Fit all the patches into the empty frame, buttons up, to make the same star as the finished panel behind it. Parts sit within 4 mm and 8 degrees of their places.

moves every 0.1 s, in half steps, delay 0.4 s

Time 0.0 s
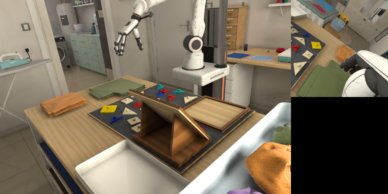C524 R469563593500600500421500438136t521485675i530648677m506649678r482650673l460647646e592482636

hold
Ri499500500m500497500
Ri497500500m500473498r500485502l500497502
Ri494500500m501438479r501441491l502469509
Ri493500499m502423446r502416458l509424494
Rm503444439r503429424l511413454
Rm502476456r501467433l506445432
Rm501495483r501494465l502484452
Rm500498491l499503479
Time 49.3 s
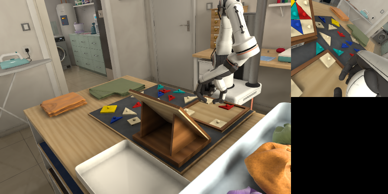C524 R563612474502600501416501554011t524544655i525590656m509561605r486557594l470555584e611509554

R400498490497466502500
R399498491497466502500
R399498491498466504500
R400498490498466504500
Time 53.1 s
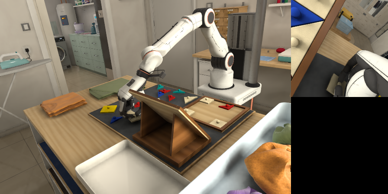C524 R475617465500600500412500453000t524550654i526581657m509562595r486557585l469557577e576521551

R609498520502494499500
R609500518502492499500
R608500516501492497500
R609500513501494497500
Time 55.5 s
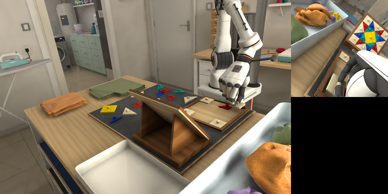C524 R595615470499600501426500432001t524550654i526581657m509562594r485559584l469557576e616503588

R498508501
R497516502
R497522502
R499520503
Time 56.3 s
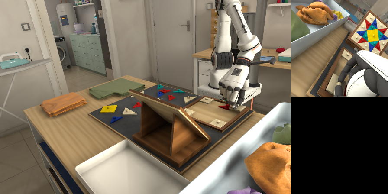C524 R595619470500600501427501432001t524550654i526581657m509562594r485559584l469557576e616503586

hold
hold
hold
hold
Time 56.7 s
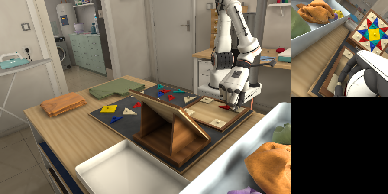C524 R595621470500600500427501432000t524550654i526581656m509562594r485559584l469557576e616503585

R498500501
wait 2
Rt501502499
Rt500501500i500499500
Rt500499500i500501500
R498498501t500499500i500502500
Rt500498500i500502500
Rt500497500i500503500
Rt500494500i499506500m500500502r500499502l500500501
Rt500496500i499506500m500499506r500499503l500499502
Rm500499508
Rm499500507r500500503l501500502
Ri500501500m499500503r500500503l501500502
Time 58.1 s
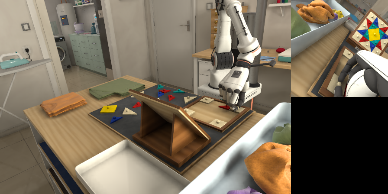C524 R595621470500600500427501432004t524547655i526583656m509562594r485559584l469557576e616503585

Rm500500503r500500503l501500502
R499498503r500500503l500500502
R499490503r500500503l500500502
R499480503r500500503l500500502
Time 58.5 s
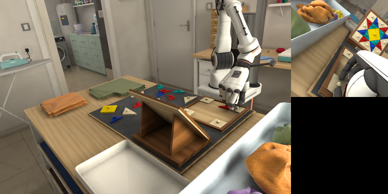C524 R595621470500600500427501432010t524543655i525589656m509561602r486558587l469557578e616503585

R496470505500498500500r500500503l501500502
R488466512500496500500r500499502l501500502
R472468524500490500500
R458476535500486500500l501499501
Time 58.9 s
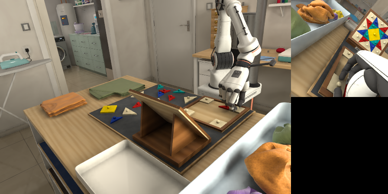C524 R595620470500600500427501432011t524543655i525590656m509561605r486558590l469557581e616503585

R445488548500482500500l501499501
R439496554500478500500
R437498555500478500500
R445498548500482500500
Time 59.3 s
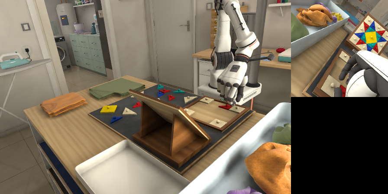C524 R593614472500600500429500429011t524543655i525590656m509561605r486557593l469557583e616503592

R451500542501484502500
R454500540501484502500
R454500540501484502500
R454498540500484500500
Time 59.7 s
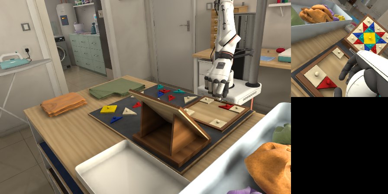C524 R580612483501600500441501419011t524543655i525590656m509561605r486557594l470556584e621505603

R454500540500484500500
R454500540501484502500
R451500542501482502500
R447500544501482502500
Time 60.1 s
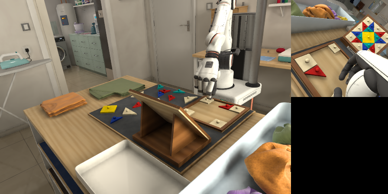C524 R570612491500600500451501413011t524543655i525590656m509561605r486557594l470556584e627506605

R446502547500480500500
R446510547500480500500
R449520543501482502500
R461528533503486501500
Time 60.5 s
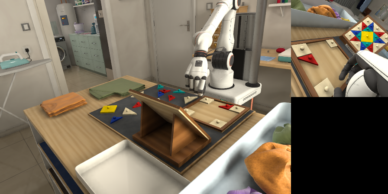C524 R560612500500600500463500407011t524543655i525590656m509561605r486557594l470556584e631506602

R476526522503492501500
R488516512503496501500
R498506504
hold
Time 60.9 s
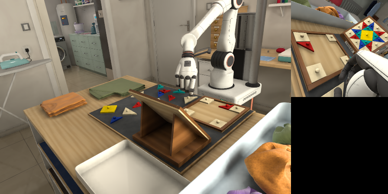C524 R549614510500600499476499403011t524543655i525590656m509561605r486557594l470556584e629504595

hold
hold
hold
hold
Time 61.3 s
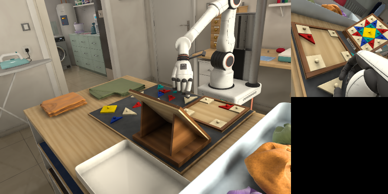C524 R546618513501600500480500402011t524543655i525590656m509561605r486557594l470556584e625504591

R502500499
hold
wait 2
R498506501t500504500i500496500
R497514502t500505500i500495500
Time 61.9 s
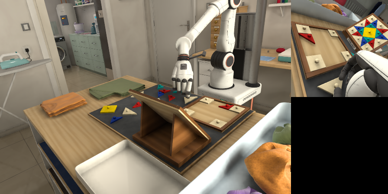C524 R546618512500600501480501402011t524543655i525590656m509561605r486557594l470556584e625504591

R498518501
R498514501t500503500i501495500
R500508500t500502500i501495500
Rt500502500i501495500
Rt500503500i500495500
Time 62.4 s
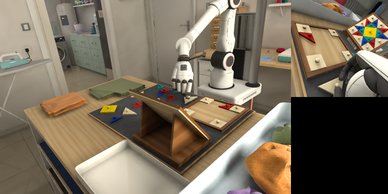C524 R546620512501600501480501402006t524546655i525587657m509561605r486557594l470556584e624503591

Rt500500499i500499499
Rt500502498i500498498m500501497r500500497l500500498
Rm500499495r500500496l501500496
R498498501t500503499i500497499m500500495r500500496
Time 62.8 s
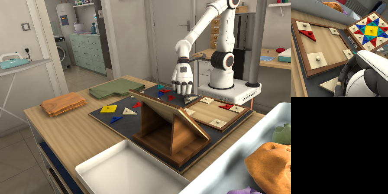C524 R546622512500600501480501402001t524549655i526582657m509561605r486557594l470556584e623503590

R498490501m500500495r500500496l501501496
R501480502m500500496r500500496l500501497
R500470500500502500500m500500496r500501496l500501497
R501466497500504500500m500501497r500501497l500501498
R502466492500510500500
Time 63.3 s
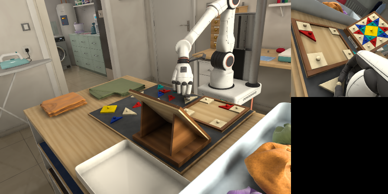C524 R546622512500600501480501402000t524550654i526581656m509561600r486557590l470556581e623503590

R503470486500518500500r500502498l500501499
R501482478500526500500
R502494473500532500500
R503498470500534500500
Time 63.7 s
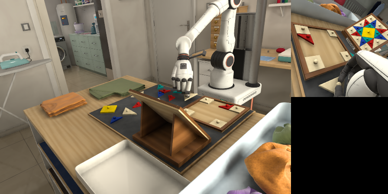C524 R546617512500600501478501402000t524550654i526581656m509562595r486557586l470557577e626504592

R504498472498532501500
R504498472498530501500
R505500474500528500500
R502500473501528502500
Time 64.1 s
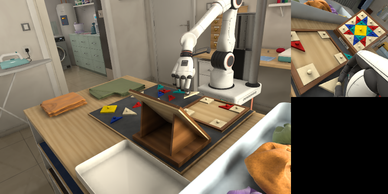C524 R546613508501600501461501408001t524550654i526581656m509563595r486559584l469558576e629504596

R502500473498526501500
R504498472498526501500
R505498474500528500500
R503498470500532500500
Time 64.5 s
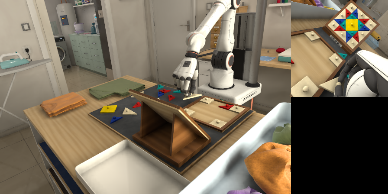C524 R547613501501600501441501419001t524550654i526581656m509563595r486559584l469558576e627504597

R502500466500532500500
R503500463501534502500
R504498460499536503500
R503498456498536501500
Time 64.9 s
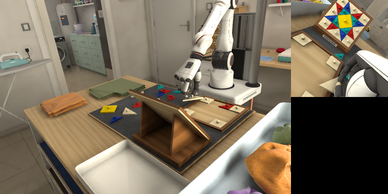C524 R548613495501600501426501433000t524550654i526581656m509563595r486559584l469558576e624504596

R503498456500536500500
R503500456500534500500
R504500453500534500500
R505500450500536500500
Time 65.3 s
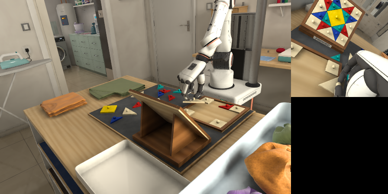C524 R548613487500600501411501454000t524550654i526580656m509563595r486559584l469558576e618503589

R506500445500536500500
R507500442500534500500
R507502442500532500500
R506506449500526500500
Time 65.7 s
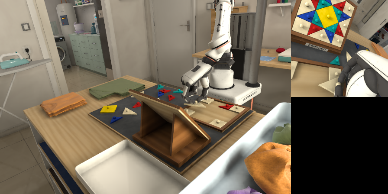C524 R549612477501600500402501479000t524550654i526580656m509563595r486559584l469558576e613504576

R504508460500520500500
R502510476500512500500
R502508487500506500500
hold
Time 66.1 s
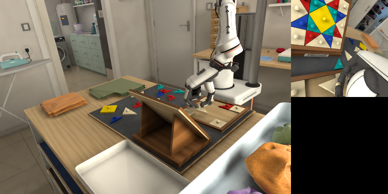C524 R550613464500600500400500506000t524550654i526580656m509563595r486559584l469558576e609507559

R500498500
hold
hold
hold
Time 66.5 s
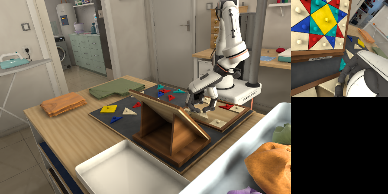C524 R551615458500600501401500517000t524550654i526580656m509563595r486559584l469558576e607511550

hold
R500498504
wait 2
R498508504499498498500
R496518505499494498500
R498522504
